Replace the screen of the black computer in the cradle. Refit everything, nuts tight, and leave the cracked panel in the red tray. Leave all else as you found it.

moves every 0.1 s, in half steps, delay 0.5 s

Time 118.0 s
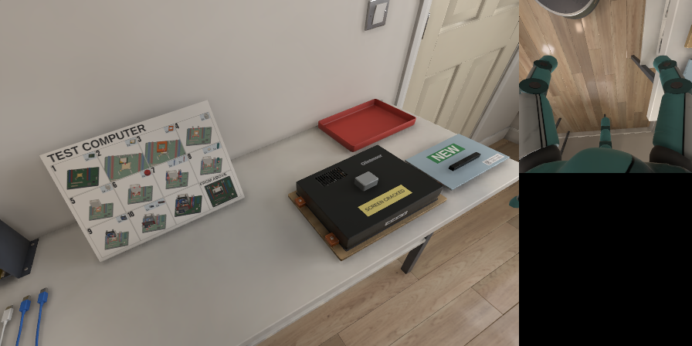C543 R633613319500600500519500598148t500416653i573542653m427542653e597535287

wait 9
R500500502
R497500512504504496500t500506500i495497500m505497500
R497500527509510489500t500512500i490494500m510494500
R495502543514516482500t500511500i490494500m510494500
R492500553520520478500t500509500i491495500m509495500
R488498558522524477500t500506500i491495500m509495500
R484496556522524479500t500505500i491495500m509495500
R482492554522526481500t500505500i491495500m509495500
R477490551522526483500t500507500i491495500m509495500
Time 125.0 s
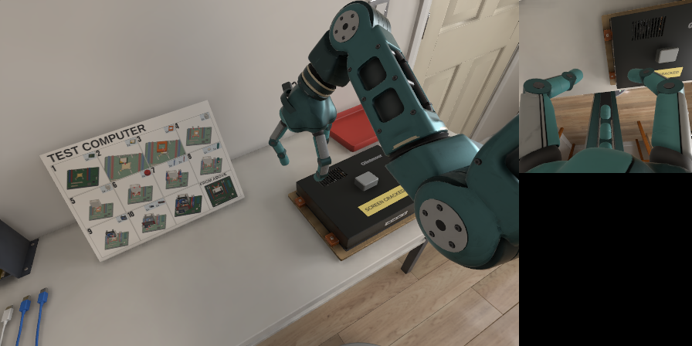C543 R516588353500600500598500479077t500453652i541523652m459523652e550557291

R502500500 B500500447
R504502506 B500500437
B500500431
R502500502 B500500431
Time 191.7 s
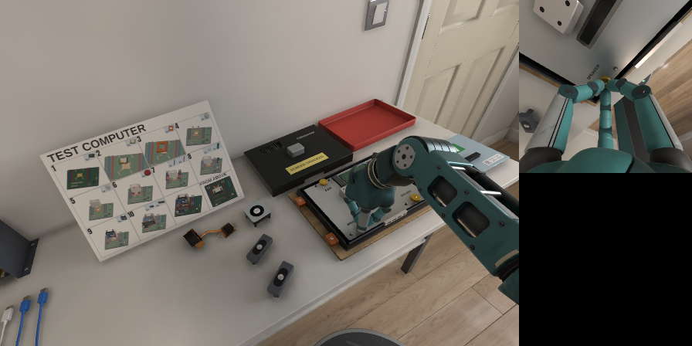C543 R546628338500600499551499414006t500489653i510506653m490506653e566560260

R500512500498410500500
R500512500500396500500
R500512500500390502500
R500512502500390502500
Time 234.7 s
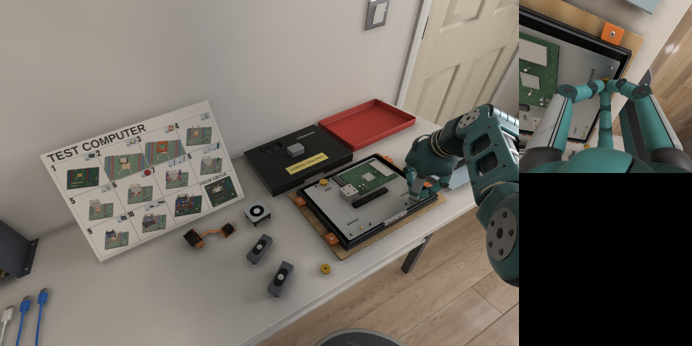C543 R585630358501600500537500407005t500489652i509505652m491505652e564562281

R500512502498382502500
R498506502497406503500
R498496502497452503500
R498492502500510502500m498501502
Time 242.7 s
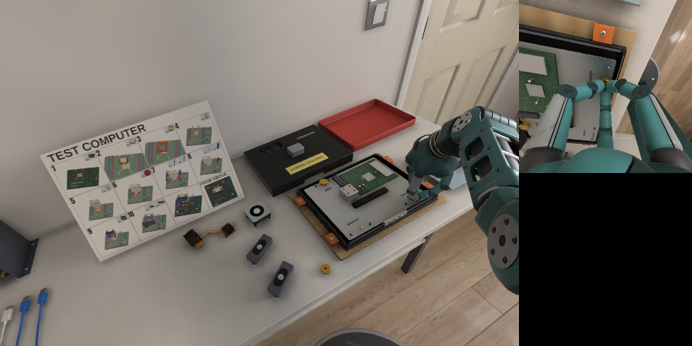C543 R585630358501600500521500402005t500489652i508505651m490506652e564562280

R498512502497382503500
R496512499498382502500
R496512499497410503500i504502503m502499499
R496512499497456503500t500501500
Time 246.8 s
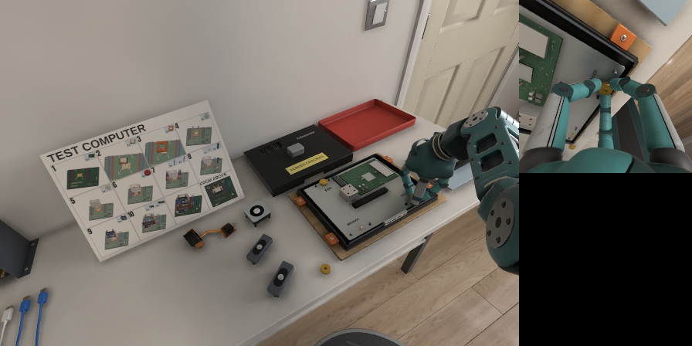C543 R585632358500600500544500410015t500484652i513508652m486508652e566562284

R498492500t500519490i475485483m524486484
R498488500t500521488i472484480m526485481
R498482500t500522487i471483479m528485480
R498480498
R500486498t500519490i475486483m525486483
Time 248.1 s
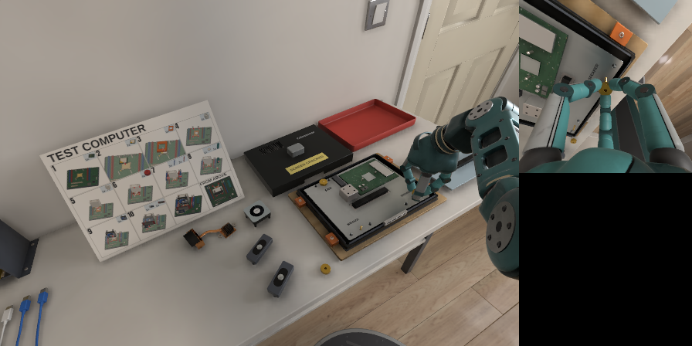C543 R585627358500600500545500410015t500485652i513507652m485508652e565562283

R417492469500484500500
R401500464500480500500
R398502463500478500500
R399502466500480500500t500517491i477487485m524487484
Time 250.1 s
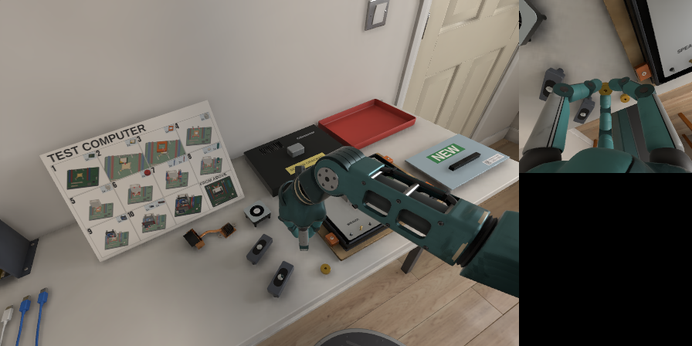C543 R510630332501600500583499444014t500485652i513507652m486508652e567562273

Ri472486480m529484479
Rt500516492i478489487m523488486
R502504500t500506497i492496496m508496496
Rt500499500i501500500m499500500
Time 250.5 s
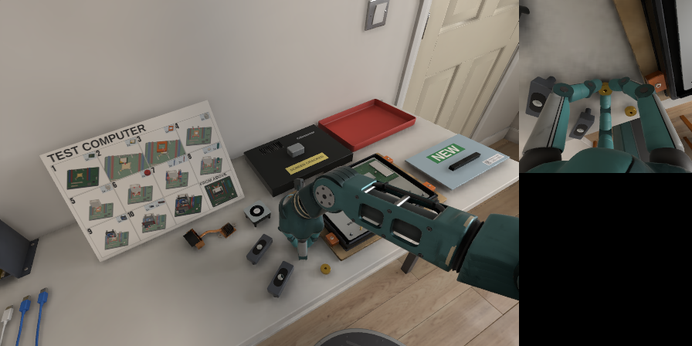C543 R510639331500600500583500445014t500485652i512507652m486508652e566562274

Rt500499500
R500502498t500499500i501501500m499501500
R502498498t500498500i502501500m498501500
R502490498t500496500i503502500m497502500
R500480500i503502500
R500476500t500498500i503502500
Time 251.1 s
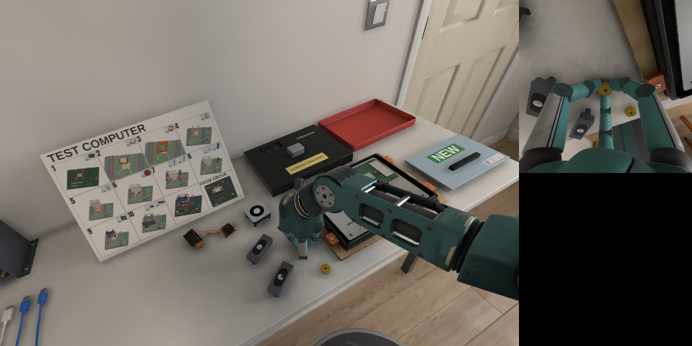C543 R510639332500600500583500445016t500484652i513508652m485509652e566562274

R502484500
R502494500t500499500
hold
hold
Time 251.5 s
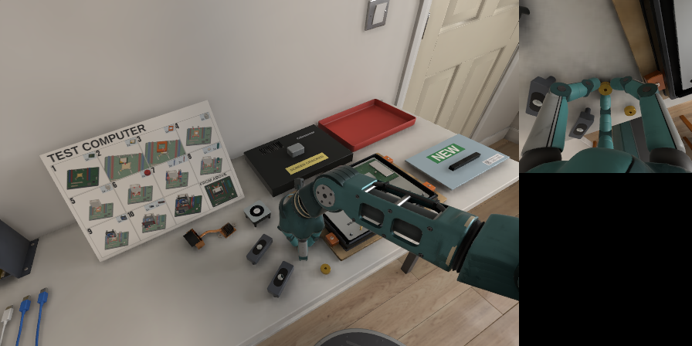C543 R510638332500600500583500445022t500481652i516509652m482510652e566562274

R498480500t500505500i496498500m504498500
R501458504500502500500t500511500i491495500m509495500
R509446523500508500500t500504499i495497498m505497498
R520450547500516500500t500515492i479488488m521488488
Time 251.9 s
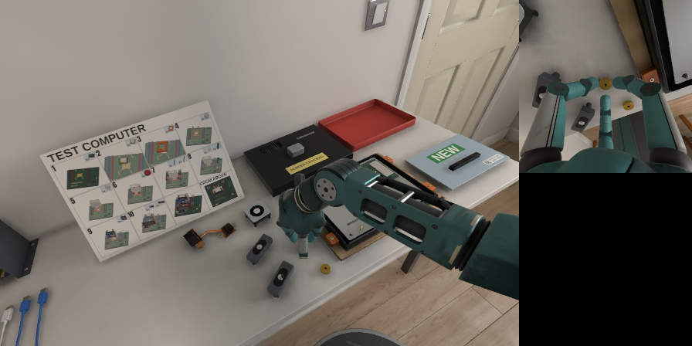C543 R510634332500600500583500445027t500478652i519511652m481511652e567562273

R531468572500524500500t500503500i498499500m502499500
R538490588500530500500t500500502i502501503
R541500595500532498500t500498503i503502504m498501504
R542502597500534498500t500510495i487492492m513492492
R543502595500534498500t500501501i500500501m500500501
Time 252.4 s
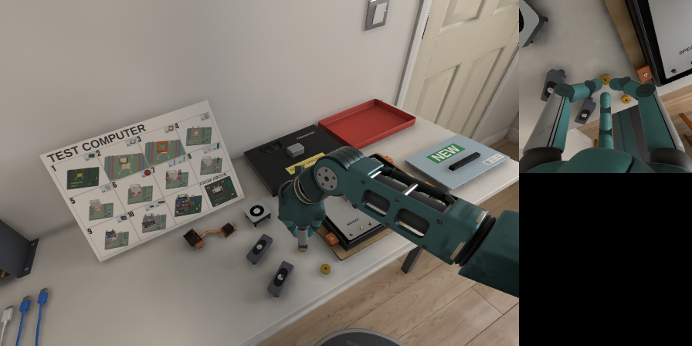C543 R510629332500600500583500444015t500485652i514508652m486508652e567562273

R541502593500532500500t500506497i492495495m508495495
R539502593502530500500t500501500i498499499m502499499
R538506586502530498500t500498501i502501501m498501501
R526518561502522498500
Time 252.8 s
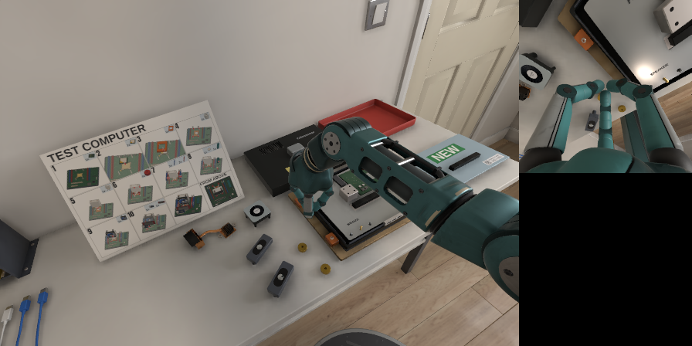C543 R518624350500600500569500428007t500489652i510506652m490506652e562562280

R514528532
R504520509500504500500m499501501
R502506500
hold
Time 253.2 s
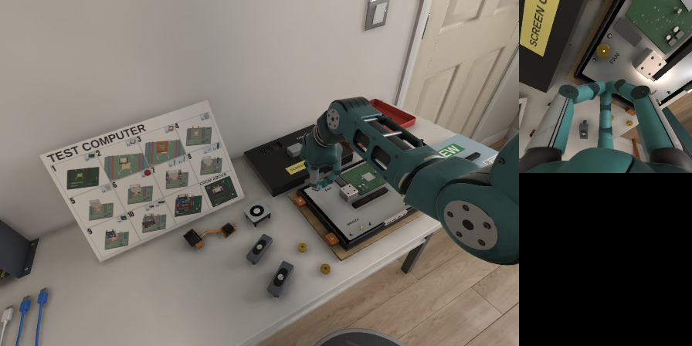C543 R527624370499600499550500413000t500492651i507504651m493504651e558561293

hold
R500514500
R500524500500494498500
R500518500500466498500
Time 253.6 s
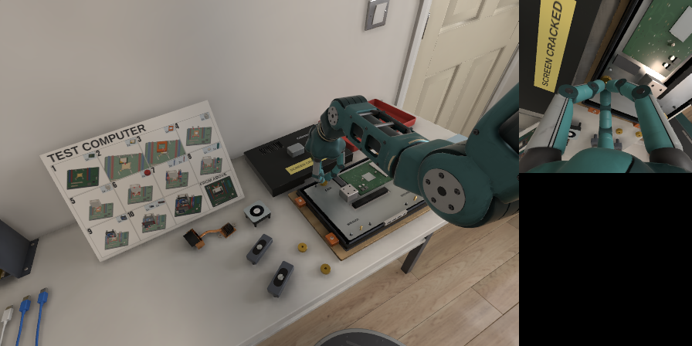C543 R530628379500600499540500409004t500490652i509505652m491505652e556559301

R500514498500434500500i501500501
R502512500498414500500
R502512500498400500500
R500512500500392502500
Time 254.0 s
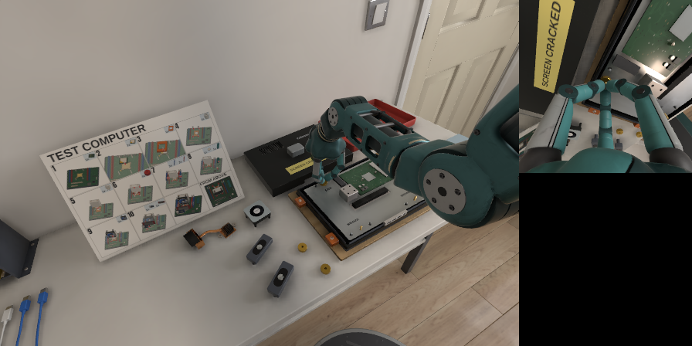C543 R531628379500600500540500408005t500490652i509505652m491505652e556559301

R500512500500386502500m500500501
R500512502500384500500
R500512502498382500500i502501502m499500502
R500508502498396502500
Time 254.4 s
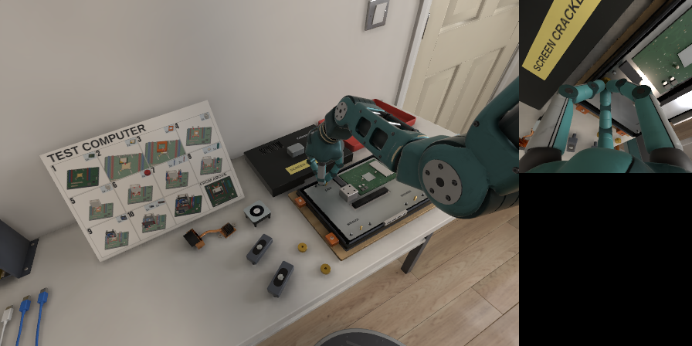C543 R530630379500600500566500425004t500490652i509505652m491505652e557558304

R498498502498438502500
R498490502500490502500
R500490502500550500500i502501501
R500494498500594500500i500500499
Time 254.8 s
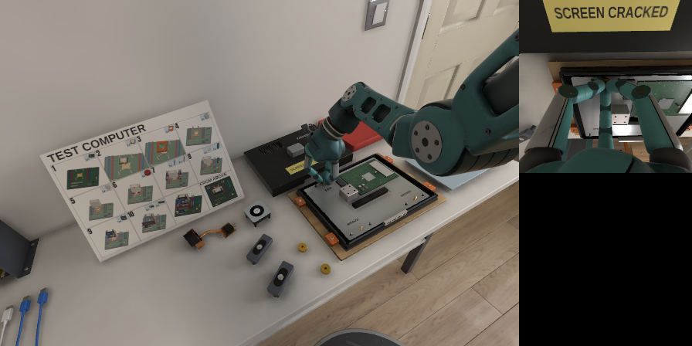C543 R531630379501600501600499503004t500490652i509505652m491505652e557552317

R501496494500612500500m501500499
R501498496502616500500
R498500500502616500500
R498502500500612500500
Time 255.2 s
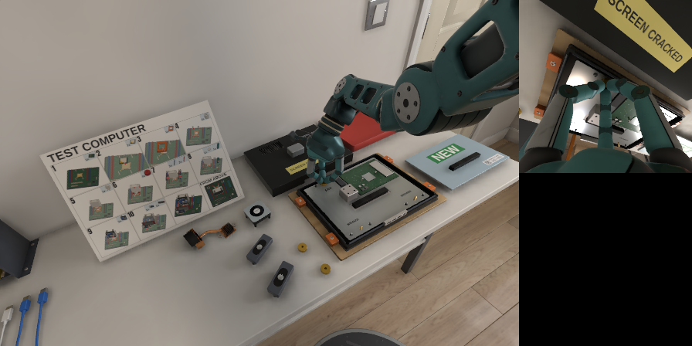C543 R530629379500600500589500546006t500490652i510506653m490506653e555547326

R498500500500602500500
R498500500502592500500
R498508500502566500500
R498520500502532500500
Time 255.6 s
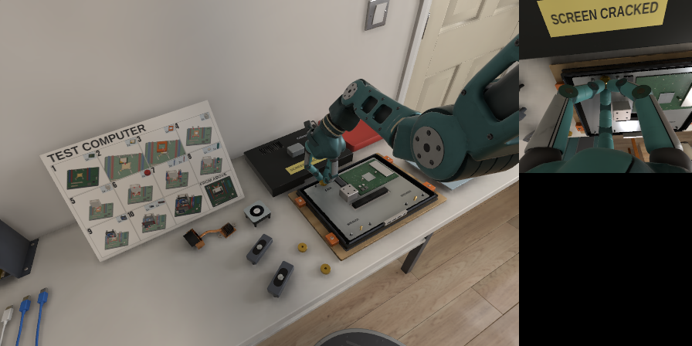C543 R531628379501600500597499474005t500490652i510506652m491505653e558555311

R500522498500488500500
R502514498498446500500
R502514500498420500500
R502512500498406500500i500500501
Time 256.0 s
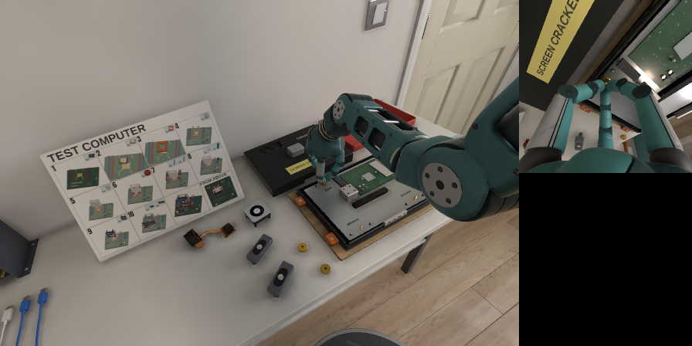C543 R531628379501600499553499415005t500490652i510506652m491505653e557559302

R502512500500394500500m498501501
R500512500500386502500
R500512502498384502500m498501502
R500512502498382502500i501500502
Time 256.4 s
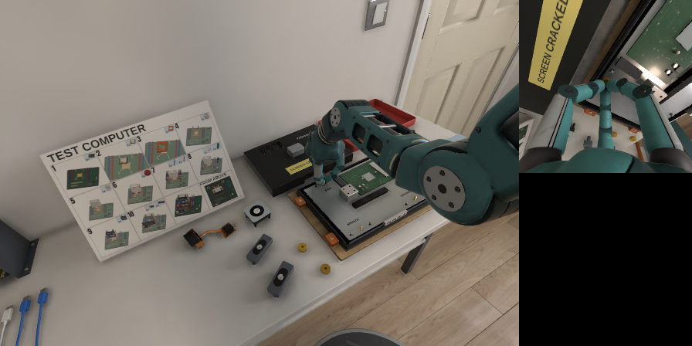C543 R530630379500600501549501413004t500490652i510506652m491505652e557558302

R498512502498384502500
R498512500498420502500i502501502
R498512498498464502500
R498512498i503502502m498501502
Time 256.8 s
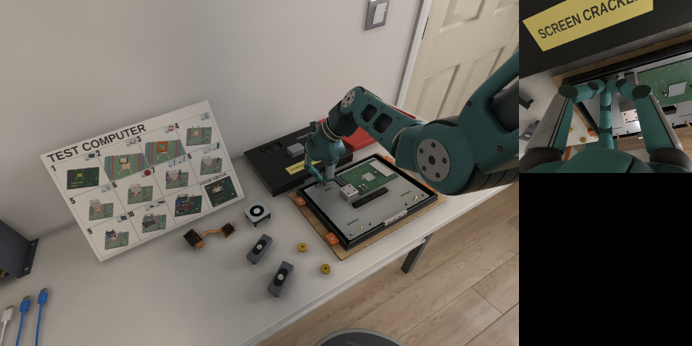C543 R531630379501600501597499474004t500490652i509505652m491505651e557555311

hold
Ri504502503m498501503
R498502498m497502503
R498492498500502502500i505503503
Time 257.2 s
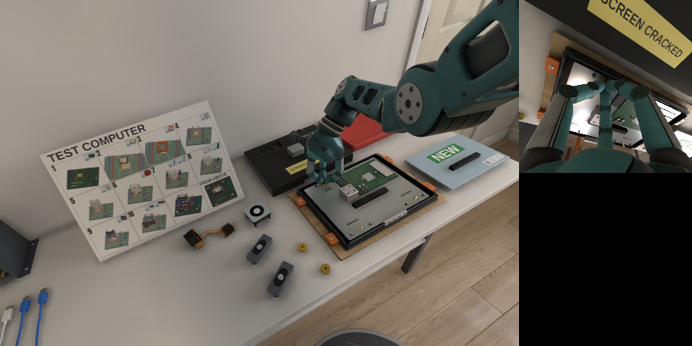C543 R531630379501600501589499545003t500489652i507504652m491505652e555546328

R498490500500536502500
R500492500500580502500i502501500m499501500
R501496496500608502500i499499498m501499498
R499498496502614500500i498499498m502499498
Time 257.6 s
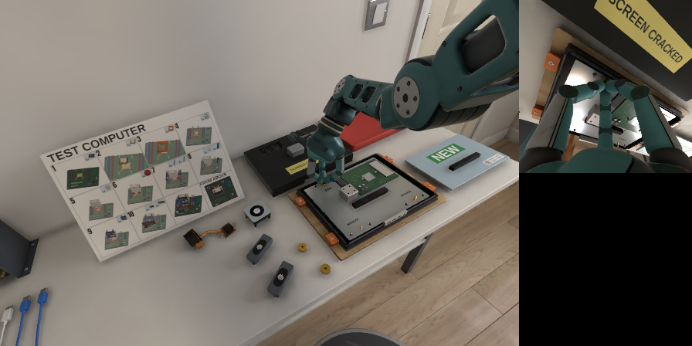C543 R531630379501600501587499549003t500489652i508504652m491505652e555545329

R498500498502616500500i498499499
R498500500500614500500
R498500502500606500500
R498500500502596500500
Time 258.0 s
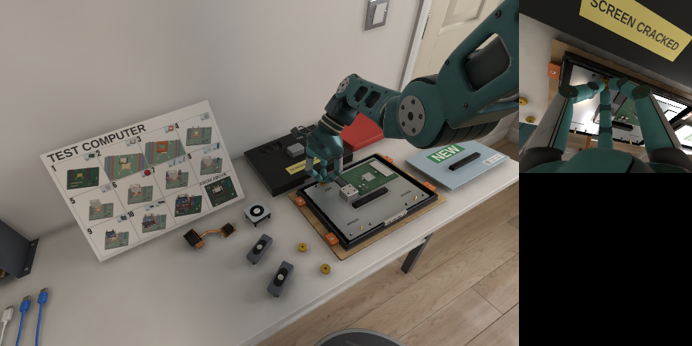C543 R530629379501600500595499532008t500489652i512507654m489507654e557550321

R498504500502580500500
R498514500502546500500
R500522500500506500500
R500518498500462500500
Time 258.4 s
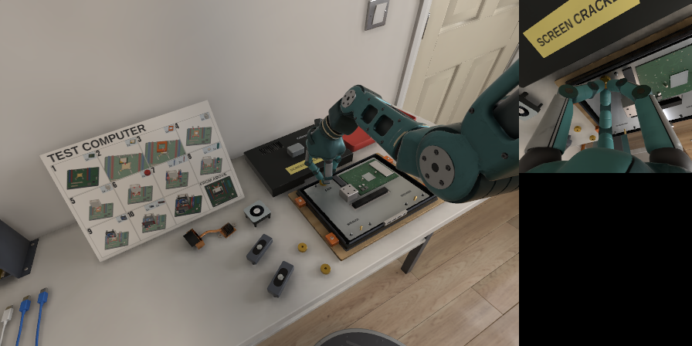C543 R531628379501600499583499444006t500489652i510506653m490506653e557557306

R500514498498430500500
R500512500498410500500
R500512502498398502500i502501502
R498512502498388502500m501499500
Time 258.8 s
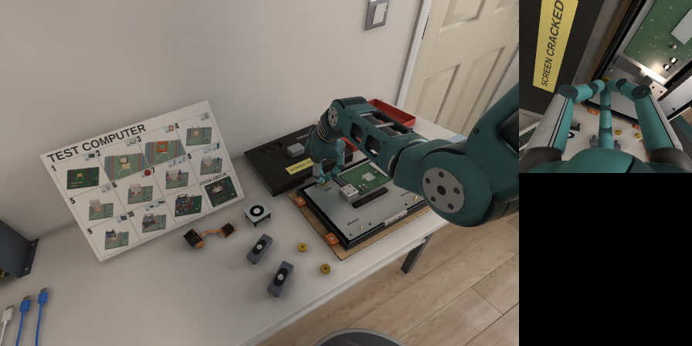C543 R530629379500600500541500409005t500489652i509505653m490506653e556559301

R498512502498384502500
R498512502498384502500i503502502
R498512502498382502500i503502503
R498506500497402503500m502499499
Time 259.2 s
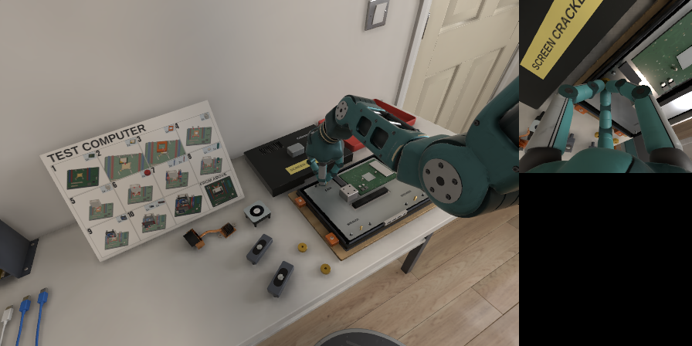C543 R531630379501600500574499433005t500489652i508505651m490506653e557558305

R498494500497446503500i504502503
R496488499498504502500
R496490499500560500500m502499499
R499494496500598500500i500500499
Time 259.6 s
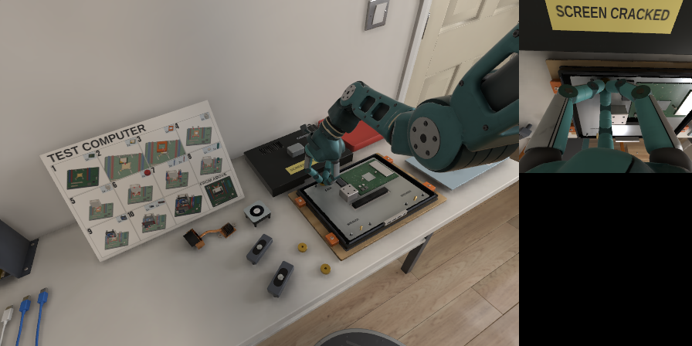C543 R531630379502600501600498507005t500489652i508505651m490506653e557552319

R501496496502614502500i499499499m499500500
R500498498502616502500
R500502498500614500500
R498502500500610500500
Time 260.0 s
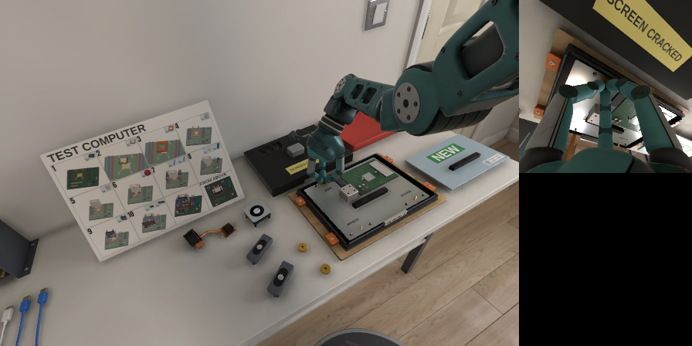C543 R531629379501600500590499544006t500489652i510506653m491505652e556547326

R498500502502600500500
R498500500502590500500
R498510500502560500500
R498522500
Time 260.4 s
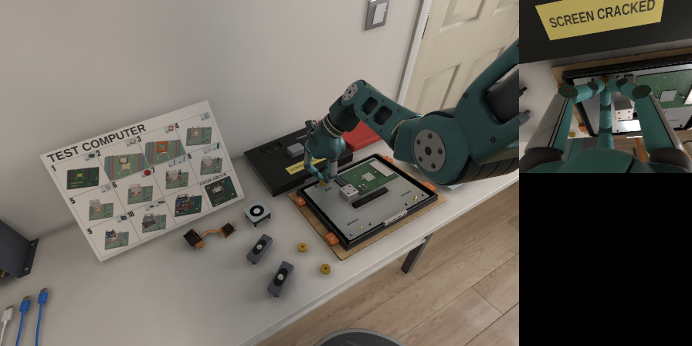C543 R531628379500600500595500470006t500489652i510506653m491505652e558556311

R500520500500478500500
R500514498498440500500
R500514500498416500500i500500501m500500501
R500514500498402500500
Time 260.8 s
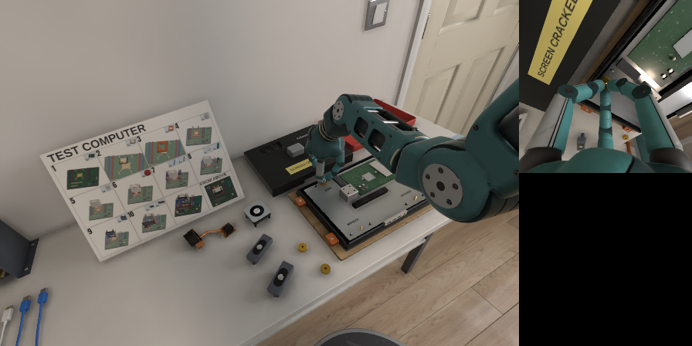C543 R531628379500600500551500414006t500489652i510506653m491505652e557559301

R500514500498392502500
R500514500498386502500
R498514500498382502500m499501502
R498514502498382502500
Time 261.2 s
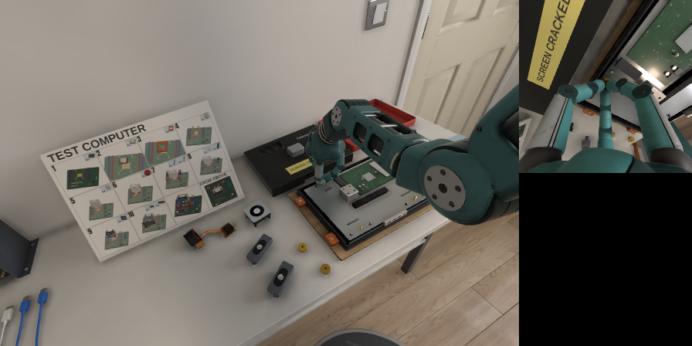C543 R531630379500600501557500418004t500489652i509505652m491505651e557558302

R498514500498390502500i501501502
R498512500497428503500
Ri502501502m498501502
hold
